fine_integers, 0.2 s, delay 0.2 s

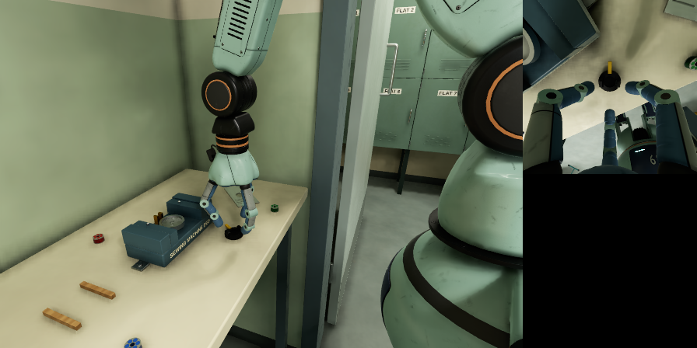R 356 64 44, 0 0 -100, -71 -70 0, 52, tips 0 -34 147, 29 17 147, -29 17 147. Base. Camera -12 432 356, 59 -72 -38, -78 -63 -1
35576,6434,4362,28963,-12092,-19,5191,0,-3407,14655,2916,1738,14657,-2932,1693,14682,0,0,0

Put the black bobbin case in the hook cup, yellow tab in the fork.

35441,6430,3826,28925,-12098,-96,5226,0,-3417,14653,2931,1736,14651,-2989,1681,14674,4,2,0
